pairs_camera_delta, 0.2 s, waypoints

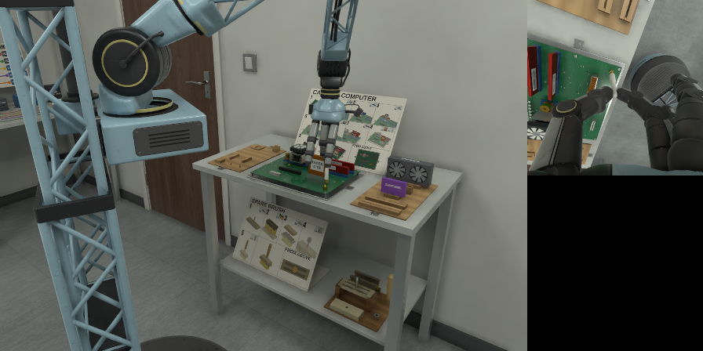R 203 -73 1286, -1 95 32, -40 29 -87, 2, tips 0 -15 176, 30 94 177, 0 10 178, -30 96 176. Base. Camera 570, -2 -93 -38

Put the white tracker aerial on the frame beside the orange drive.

position x=-1 y=+5 z=+3 grip=-2 thumb thumb_x=+0 thumb_y=+10 thumb_z=-4 index index_x=+0 index_y=+0 index_z=+0 middle middle_x=+0 middle_y=-17 middle_z=-8 ring ring_x=+0 ring_y=+0 ring_z=+0 | base forward=+0 left=+0 turn_left=+0.0
